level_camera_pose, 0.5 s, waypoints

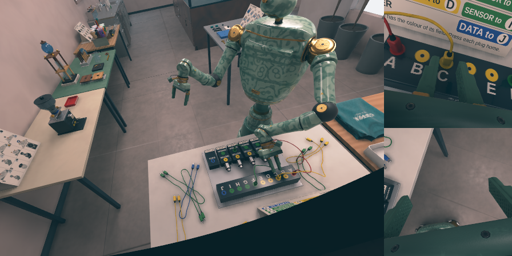R -171 677 882, -30 91 -29, -70 0 72, 110. L 345 880 459, 23 58 -78, -96 1 -28, 26. Base. Camera 985, -9 73 68, 99 13 0
R457669471470591471430500572110 L586720365523558422404501472026 B500500500

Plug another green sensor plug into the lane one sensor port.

L601696376501589454400501499026
